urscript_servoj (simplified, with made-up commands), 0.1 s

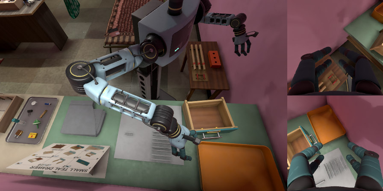R joints 52 112 -57 129 89 -42 105, 441 -399 366, 61 11 -79, 17 -98 0, 60, tips 18 -38 131, 19 38 131, -19 38 131, -19 -38 131. L joints -36 40 36 133 52 -67 92, 409 399 261, 64 -6 -76, -9 -100 0, 17, tips 19 17 131, 19 -17 131, -19 -17 131, -19 17 131. Torso joints 822. Base. Camera 368 -546 947, -35 32 -88, 75 66 -6
right: servoj([0.9035, 1.9607, -0.9956, 2.2535, 1.5603, -0.7305, 1.8291])
right: rq_move(119)
right: set_thumb([0.018, -0.038, 0.131])
right: set_index([0.019, 0.038, 0.131])
right: set_middle([-0.019, 0.038, 0.131])
right: set_ring([-0.019, -0.038, 0.131])
left: servoj([-0.6304, 0.6957, 0.6246, 2.3273, 0.9106, -1.1727, 1.6005])
left: rq_move(216)
left: set_thumb([0.019, 0.017, 0.131])
left: set_index([0.019, -0.017, 0.131])
left: set_middle([-0.019, -0.017, 0.131])
left: set_ring([-0.019, 0.017, 0.131])
set_torso([0.822])
set_base([0.000, 0.000, 0.0000])

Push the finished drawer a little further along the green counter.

halt
